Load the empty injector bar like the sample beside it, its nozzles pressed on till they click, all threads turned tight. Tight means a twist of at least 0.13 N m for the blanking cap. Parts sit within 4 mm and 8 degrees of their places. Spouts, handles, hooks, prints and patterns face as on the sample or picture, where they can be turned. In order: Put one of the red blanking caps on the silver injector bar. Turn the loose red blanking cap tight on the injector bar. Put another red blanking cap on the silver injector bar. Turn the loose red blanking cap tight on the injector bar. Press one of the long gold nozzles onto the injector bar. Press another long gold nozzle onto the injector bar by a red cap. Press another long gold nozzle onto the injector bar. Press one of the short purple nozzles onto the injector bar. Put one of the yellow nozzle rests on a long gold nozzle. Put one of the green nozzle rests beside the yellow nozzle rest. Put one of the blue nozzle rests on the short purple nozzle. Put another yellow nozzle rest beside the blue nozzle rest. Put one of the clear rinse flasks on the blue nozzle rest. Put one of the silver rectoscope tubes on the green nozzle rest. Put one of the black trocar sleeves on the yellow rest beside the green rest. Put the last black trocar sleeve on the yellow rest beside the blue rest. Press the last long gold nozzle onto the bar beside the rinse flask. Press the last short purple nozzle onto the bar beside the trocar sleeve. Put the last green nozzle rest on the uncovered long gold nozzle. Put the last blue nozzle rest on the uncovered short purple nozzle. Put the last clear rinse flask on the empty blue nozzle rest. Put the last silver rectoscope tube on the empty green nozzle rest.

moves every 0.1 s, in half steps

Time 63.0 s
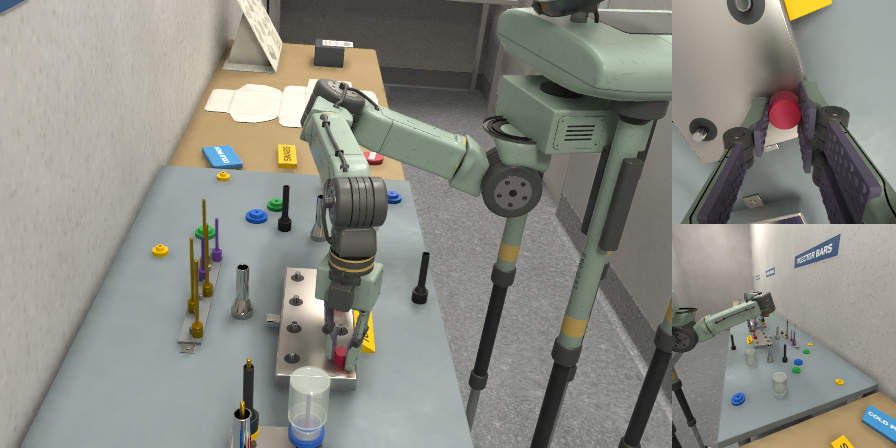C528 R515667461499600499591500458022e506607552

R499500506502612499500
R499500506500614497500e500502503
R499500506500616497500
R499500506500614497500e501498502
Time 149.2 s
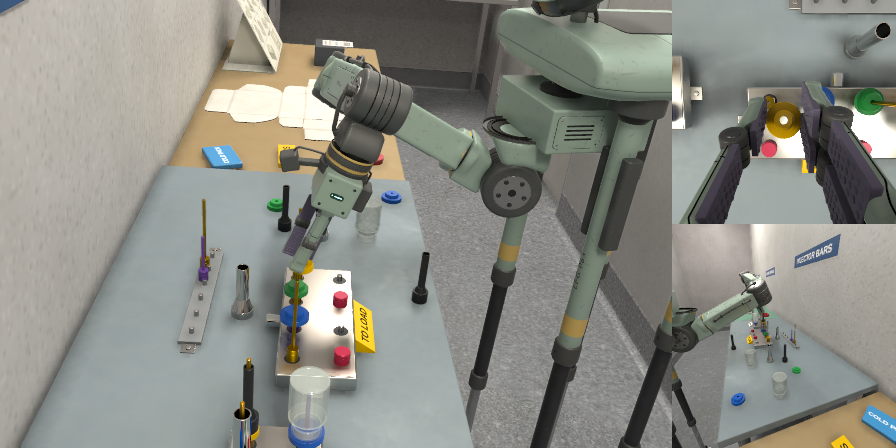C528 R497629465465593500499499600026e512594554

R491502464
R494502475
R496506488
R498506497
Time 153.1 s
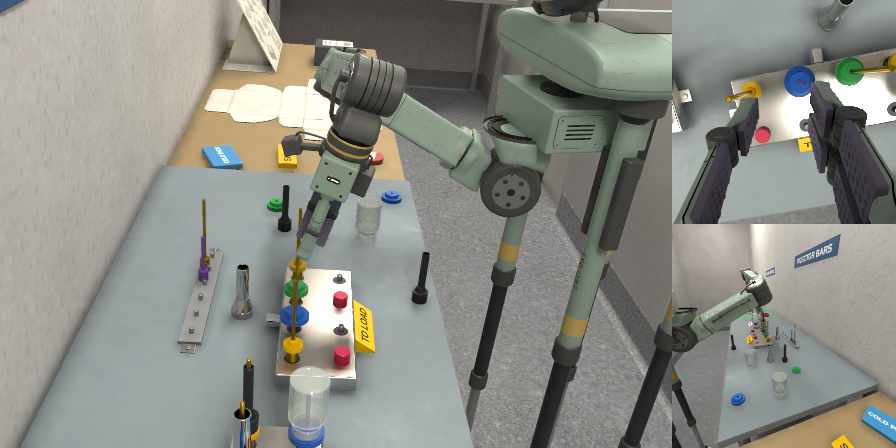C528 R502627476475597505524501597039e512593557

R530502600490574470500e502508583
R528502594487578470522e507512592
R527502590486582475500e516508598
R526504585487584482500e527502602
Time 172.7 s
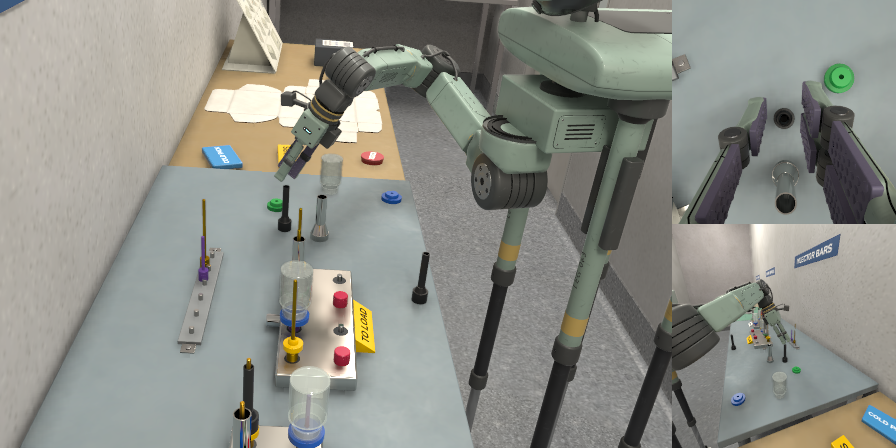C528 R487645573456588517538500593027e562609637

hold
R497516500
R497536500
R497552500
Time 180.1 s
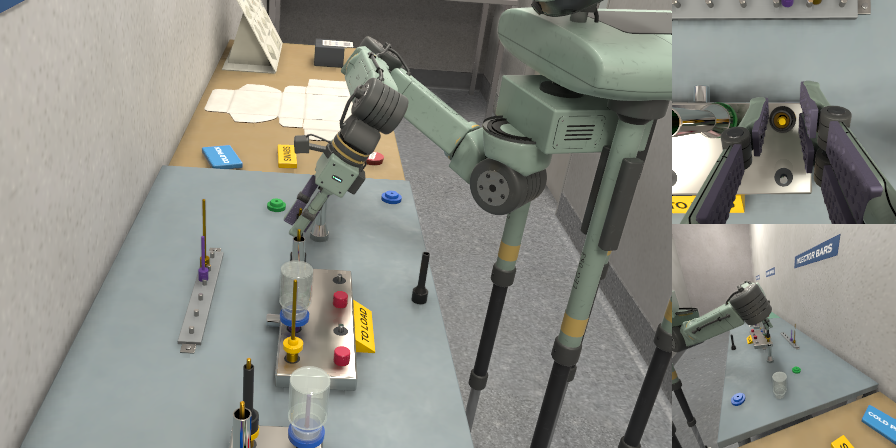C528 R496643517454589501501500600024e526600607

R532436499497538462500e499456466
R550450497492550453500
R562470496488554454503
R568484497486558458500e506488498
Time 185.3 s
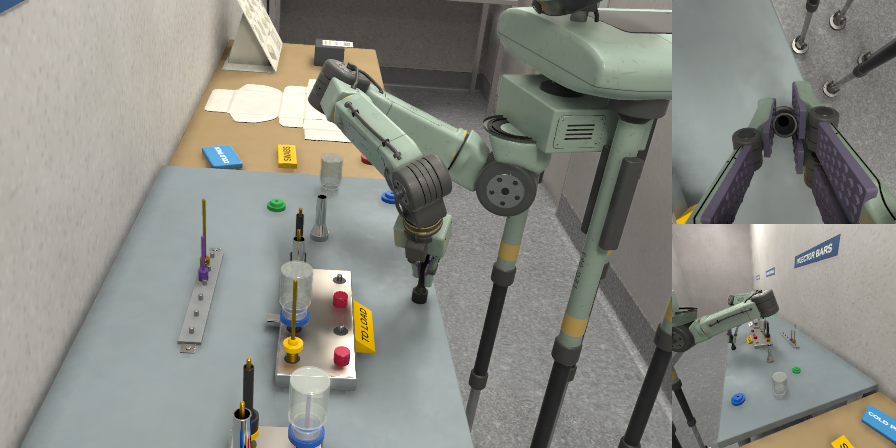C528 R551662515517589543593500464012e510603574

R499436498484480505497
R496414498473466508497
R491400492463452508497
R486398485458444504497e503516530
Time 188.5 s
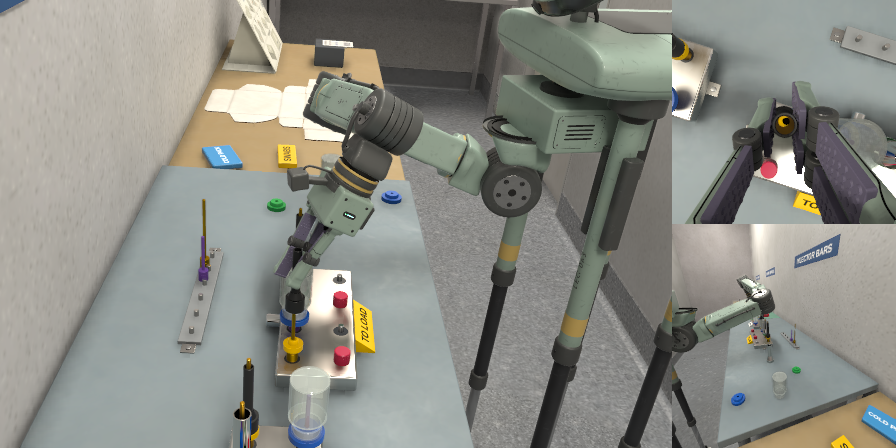C528 R496635460455588485469500595012e507604555

R500566500
R500556500500502500500
R500542500
R500528500e498506501
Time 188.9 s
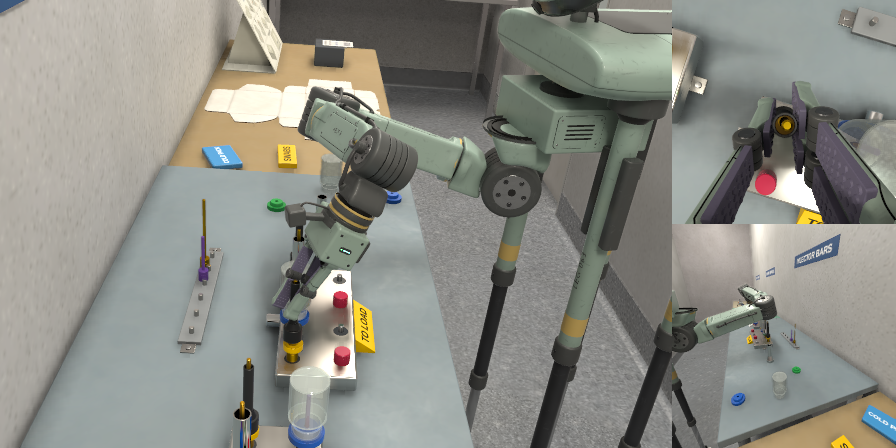C528 R496648460455588486470500595012e505611556

R500514500
hold
hold
R500500500500500500512
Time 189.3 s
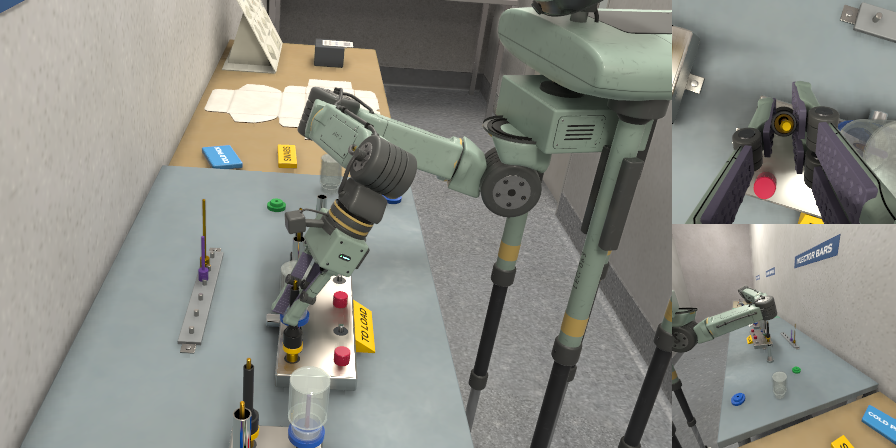C528 R496649460455588486470500595012e505610556

hold
hold
hold
hold
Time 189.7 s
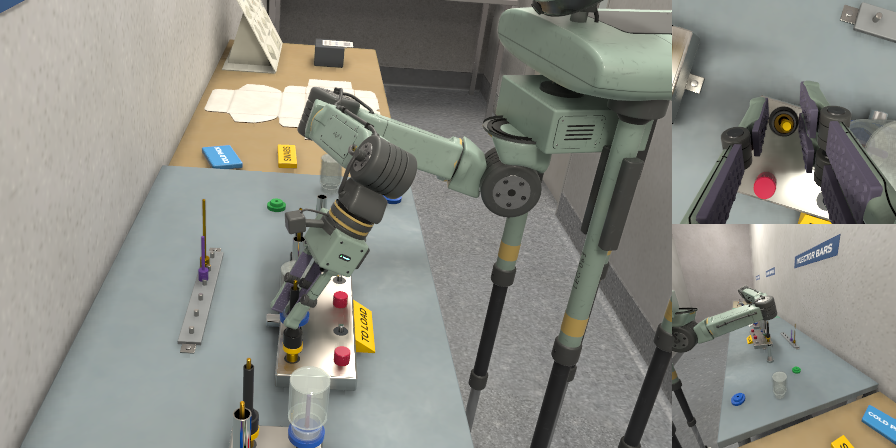C528 R496649460455588486470500595024e505610556

hold
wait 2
R500476500
R500448500
R498420507500498500500
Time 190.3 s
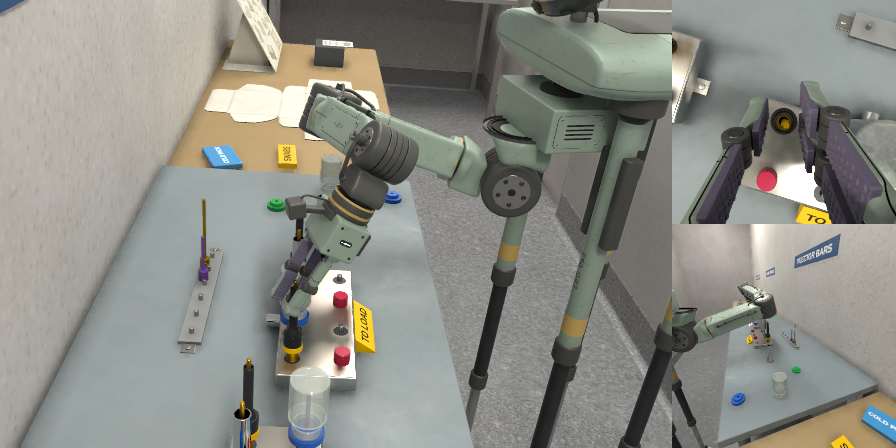C528 R496642460455588486470500595024e506608556

R489410518e514460512
R473416540500498500500e514466535
R458432564500498500497e510480557
R446460581500496500500e506500575
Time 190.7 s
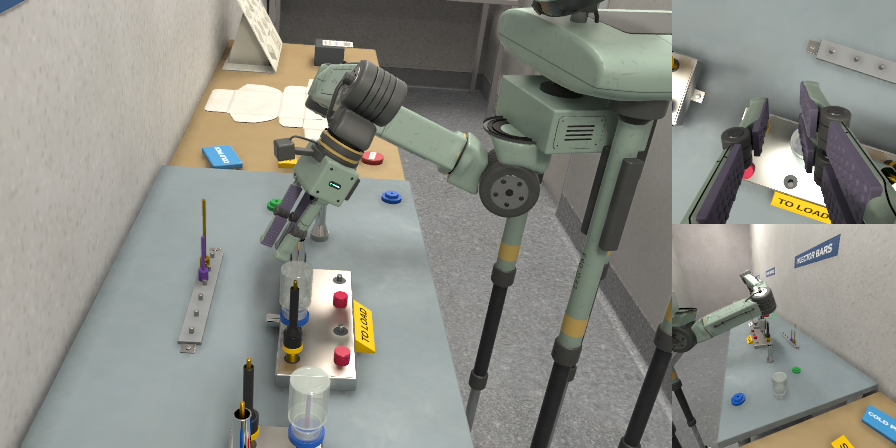C528 R489626471455588485468500595022e508602563

R440484590e505516584
R438498594500496500500e506526585
R439500596500496500500e511528584
R438500597500496500500e514528579
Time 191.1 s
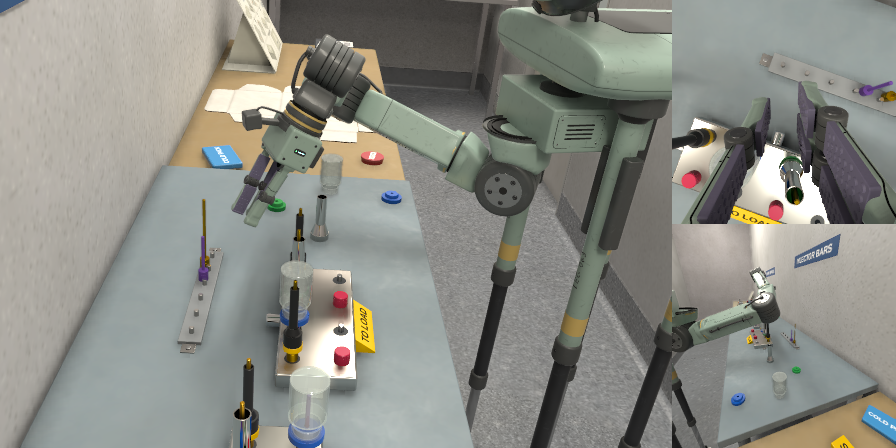C528 R477625490456588483465500594021e510607581

R438500594e517530572
R436500595502498499500e520526567
R440500593502496499500e521526562
R441502592501496502500e522522556
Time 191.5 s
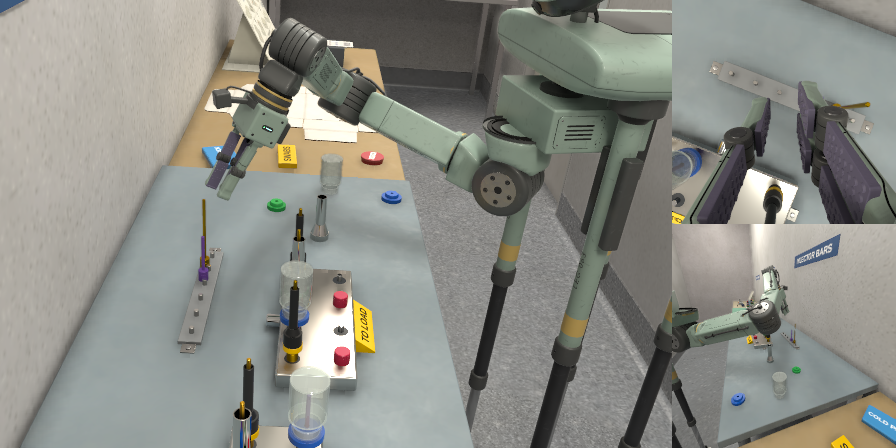C528 R463625511457588482462500593021e514613596

R443506588e522526553
R449516578500498500500e518526541
R458526564e514526532
R475534536
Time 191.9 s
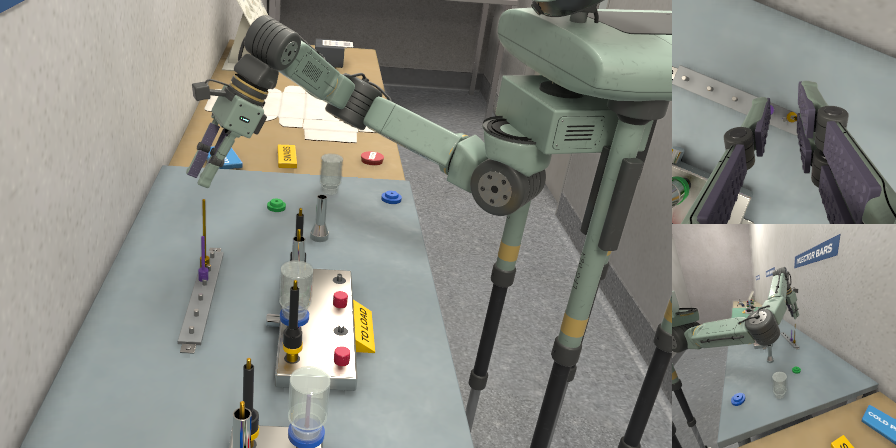C528 R453629526457588481461501592021e518619605

R489532516
R498522507
hold
hold
hold
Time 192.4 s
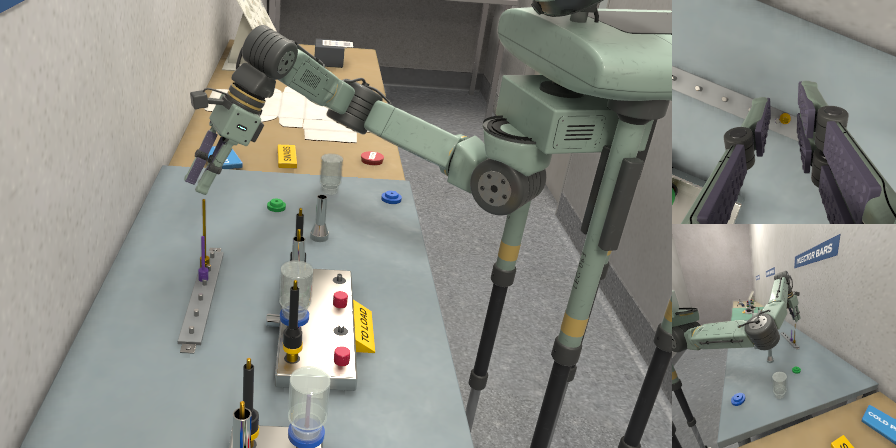C528 R453632527457588482461500592021e519622607

hold
R497522500
R497544500
R498568501
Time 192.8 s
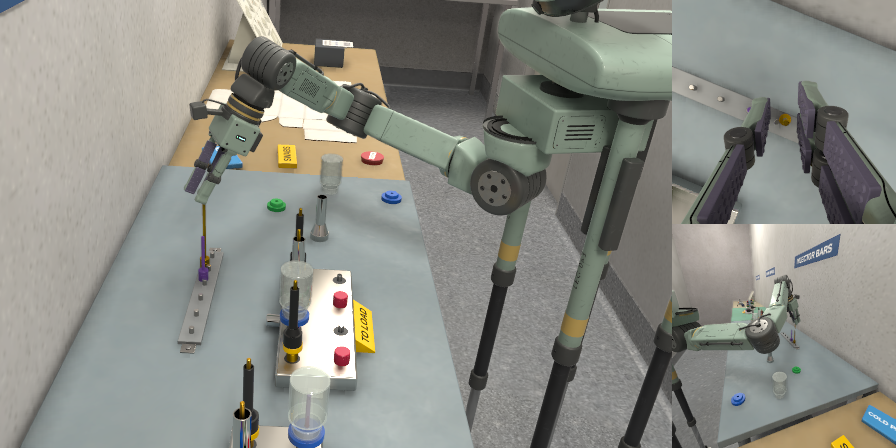C528 R452637527457588482461500592021e519625608

R498580501e506544515
R498586501e509542516
R500582500501498502500
R502572499
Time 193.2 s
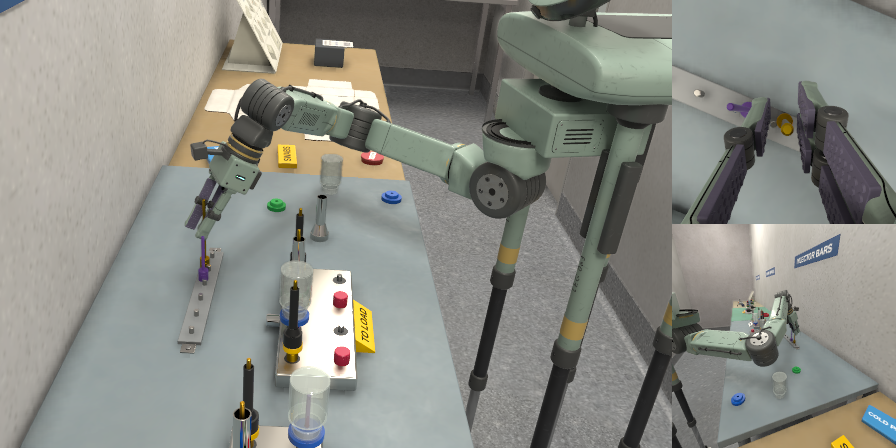C528 R452656527456588482460499592021e521634611

R500556500
R501544502
R500530500
R500514500
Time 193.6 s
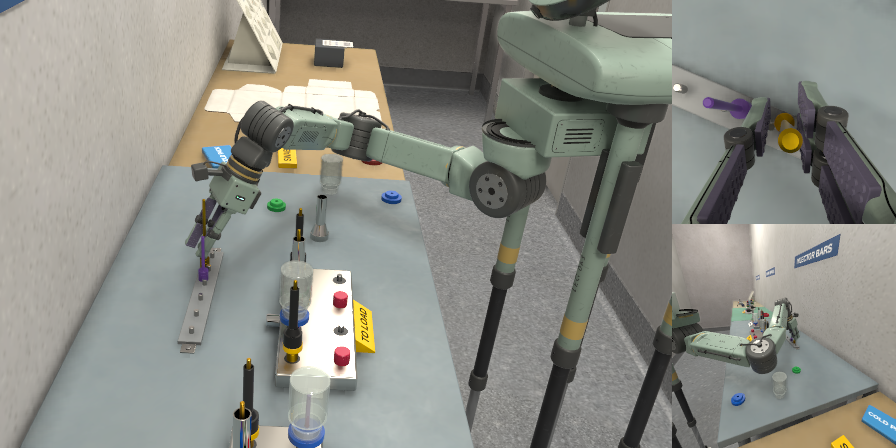C528 R452665527456588482460499592021e522641612

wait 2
R500500500
hold
R501500502
R502500503
hold
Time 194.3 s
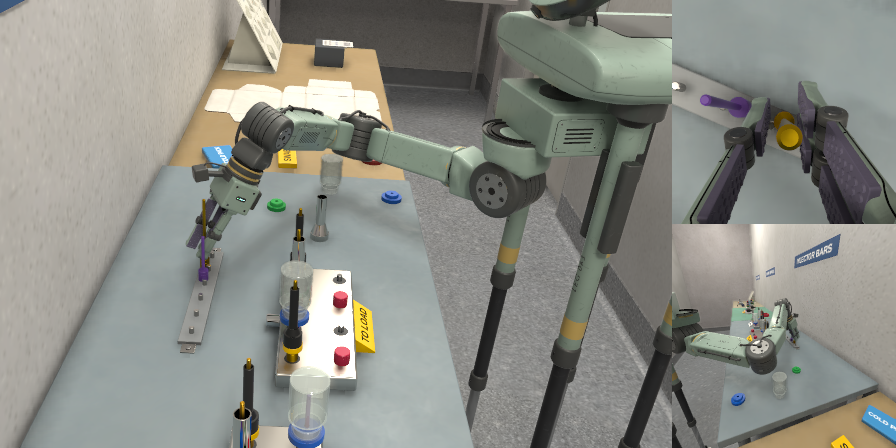C528 R453665528456588482460499592021e522641613

hold
hold
R500500500500500500479
hold
hold
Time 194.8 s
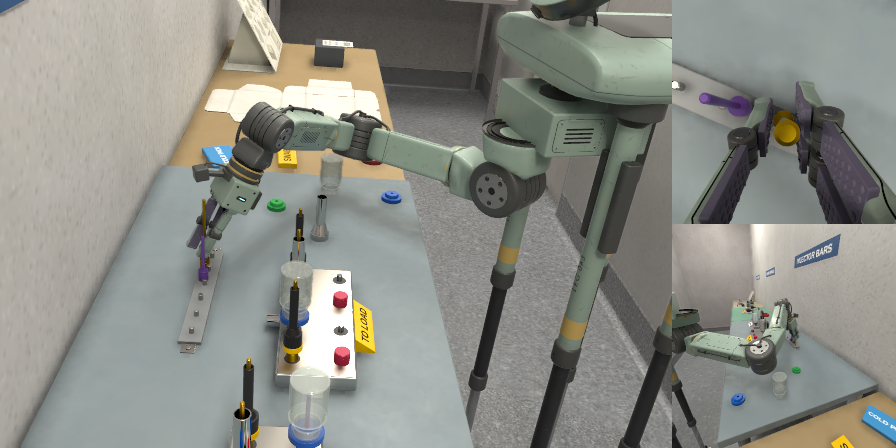C528 R453665528456588482460499592014e522641613

hold
hold
hold
hold
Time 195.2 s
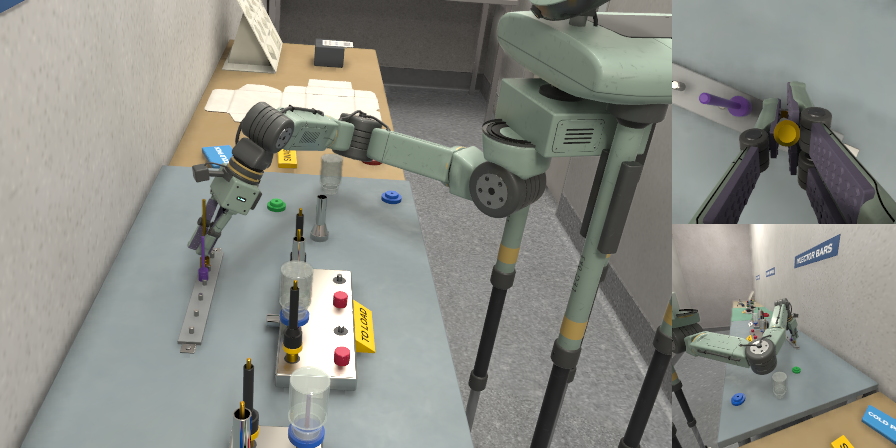C528 R453665528456588482460499592004e522641613

hold
hold
hold
R500476500
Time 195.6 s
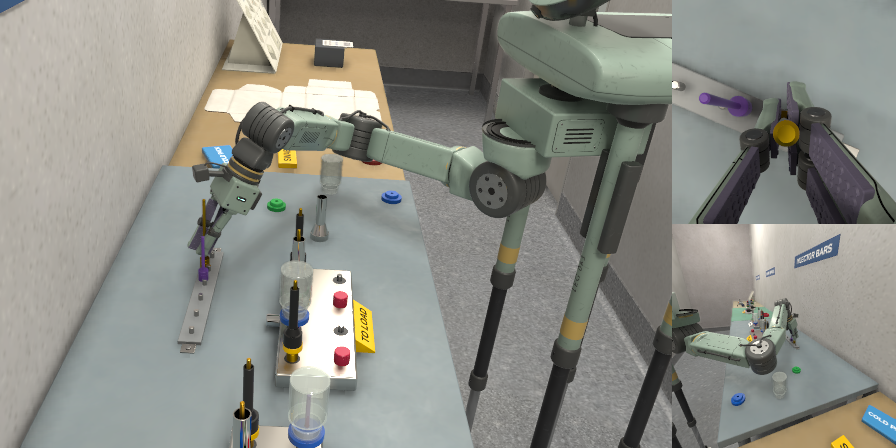C528 R453665528456588482460499592004e522641613

R500450500
R503426498500502500500
R504410495500506500500
R508402487500508500500e486432475
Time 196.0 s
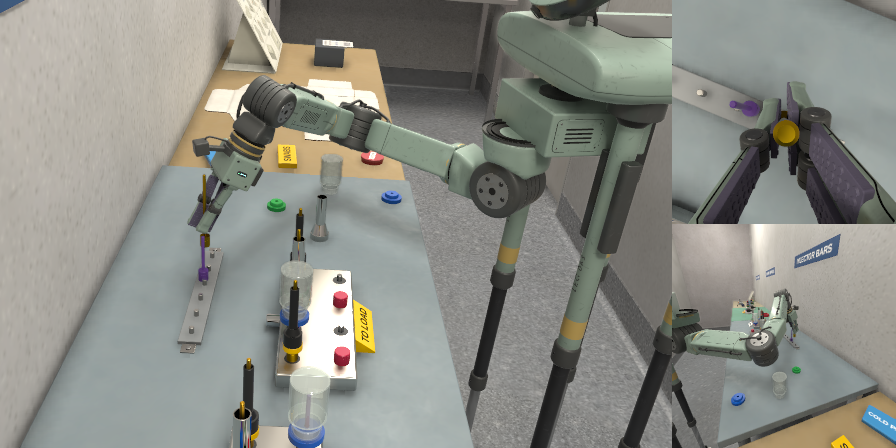C528 R453650527456588482462500593004e520633610

R516402478500508500500e488432474
R527408462500508500500e485434464
R534422449500510500500e484438455
R544448432500510500500e482448449
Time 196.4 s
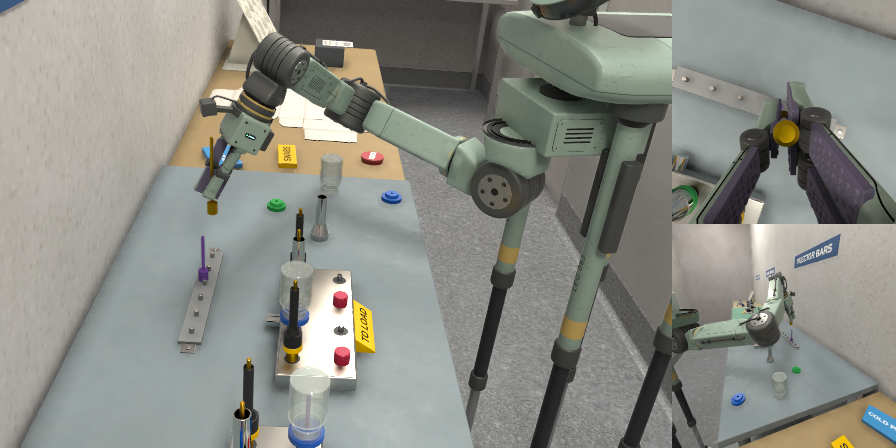C528 R458631520455588485468500595004e517619603

R554468419500510500500e480456443
R563486418500510500500e480468443
R567496420500512500500e481472442
R572500426500512500500e486468441
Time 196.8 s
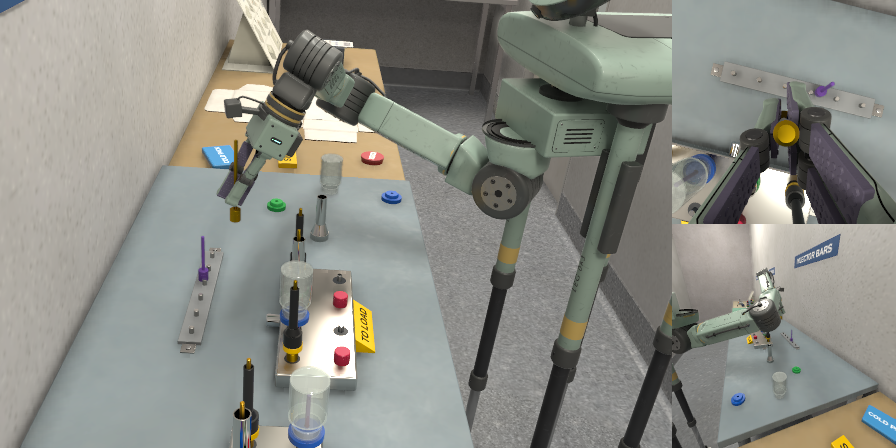C528 R471627503454588489476500597004e513611591

R580500430500512500500e488468441
R584500439499512498500e492470446
R590502447499512498500e495470444
R594504455499510498500e498472447
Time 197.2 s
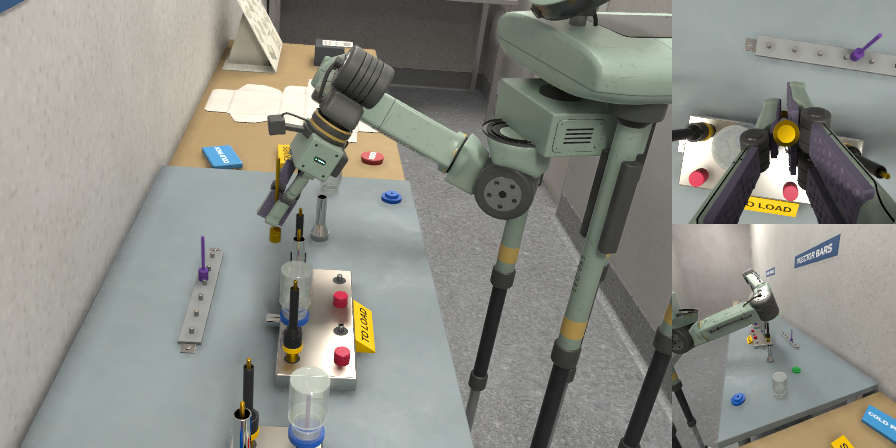C528 R489627489453588493485500599004e511604578

R594510462500510500500e499474448
R591528464502510499500e497482450
R580552470500510497500e496494451
R560574477499510498500e491510462
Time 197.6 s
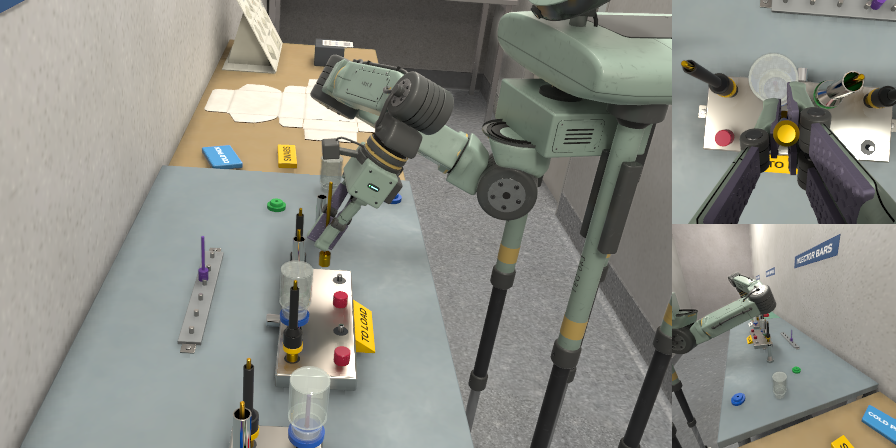C528 R506631482452588497492499600004e510600567

R541584484499508498500e487520472
R524582492500506497500e487526482
R512572496
R506556498500502500500
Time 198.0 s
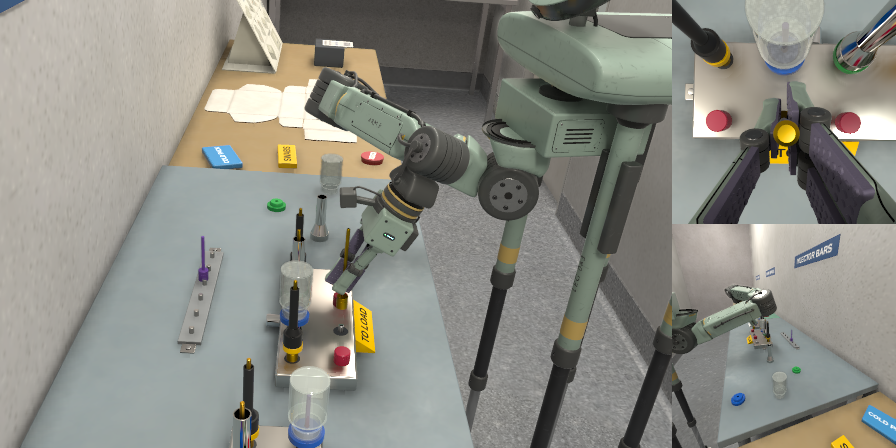C528 R514648480453588499497499600004e508605563

R502540499
R502520499
hold
hold
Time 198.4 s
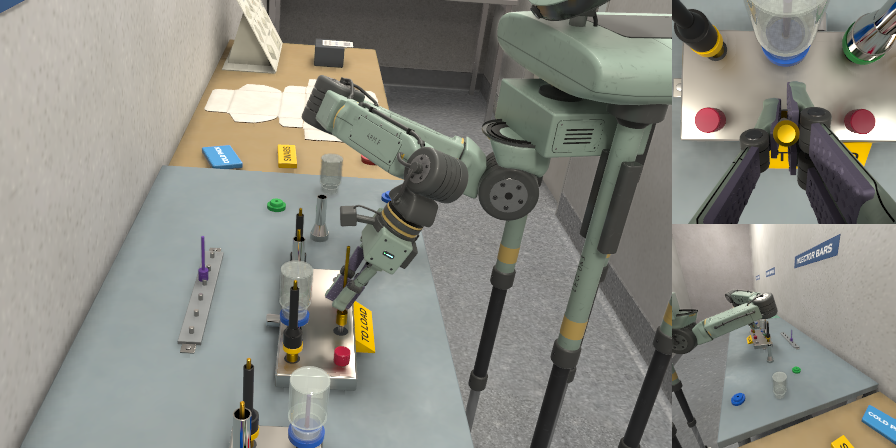C528 R515656479453588499498500600004e507607562

hold
R500500503500502500500
R498502504
R500504503
R500506500
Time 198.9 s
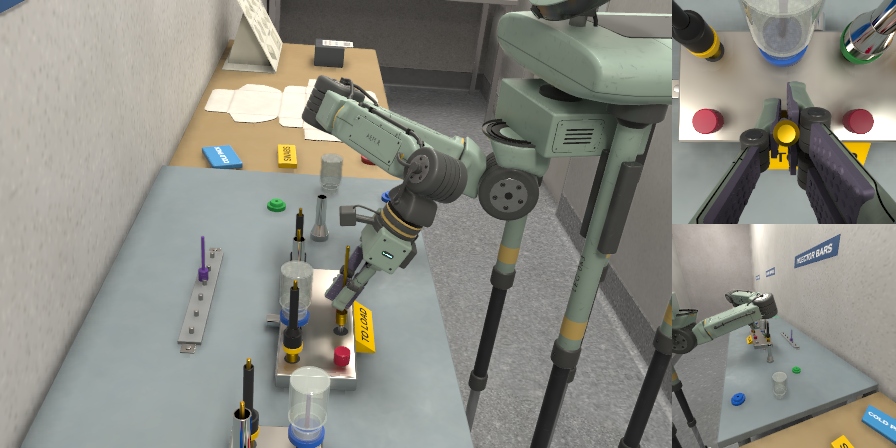C528 R514656480453588500499500600004e507607562

R500508500
R500508500
R500508500
R500508500
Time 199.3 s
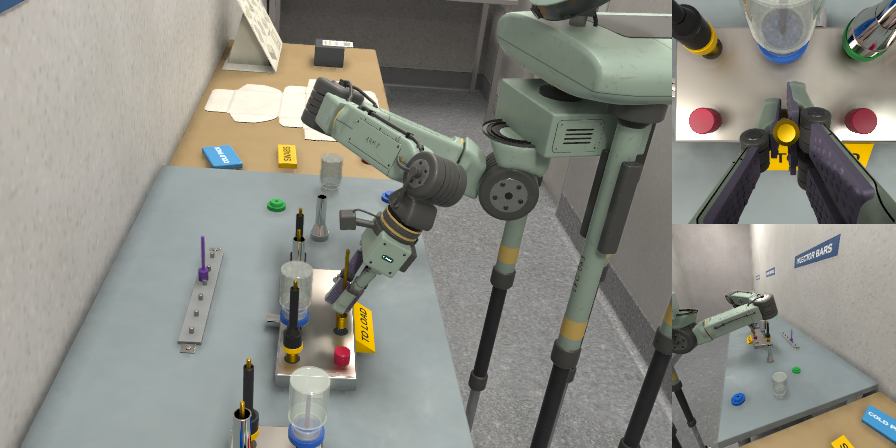C528 R515658480453588500499500600004e507608562

R500508500
hold
hold
R498508501500500497500
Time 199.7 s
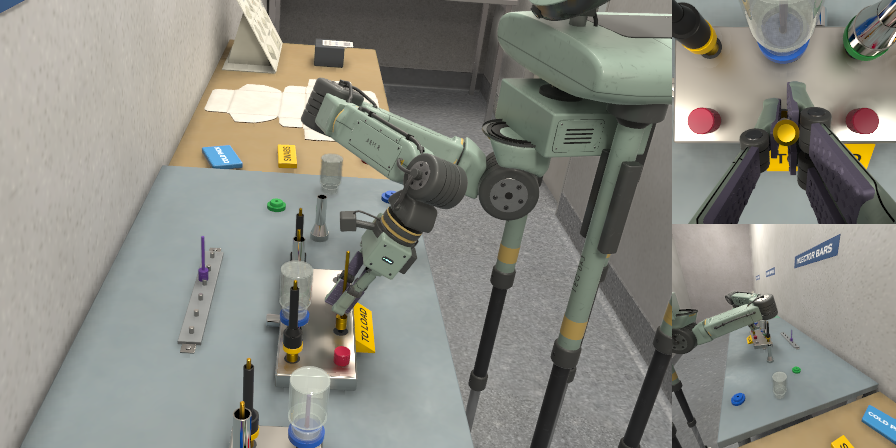C528 R515658480452588500499500600004e507608562

R498510501
R498516501
R497522500500500497500
R497530500502500496500
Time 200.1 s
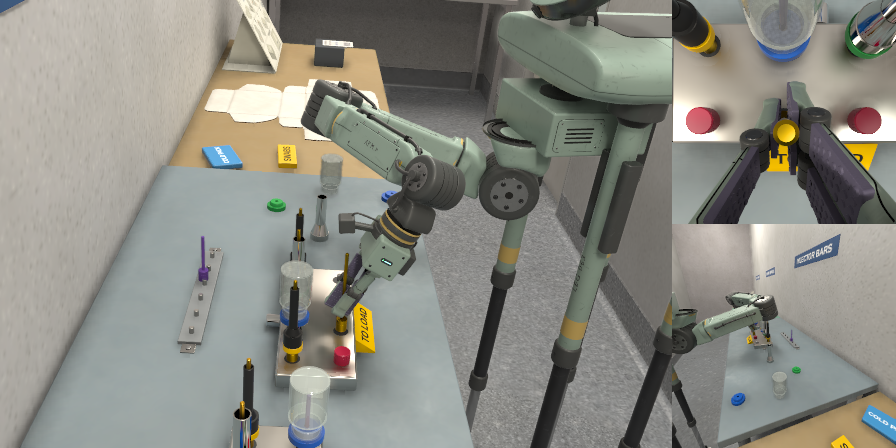C528 R515659480453588499499500600004e506609563

R497538500502500493500
R497536500502500496500
hold
hold
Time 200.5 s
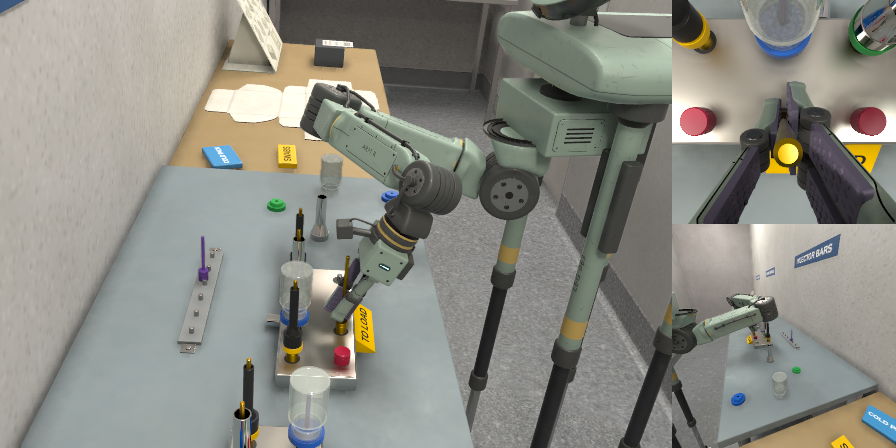C528 R514661480455589500499499600004e506611562

R498524501499500498500
hold
hold
R498514501502500499500e501496502
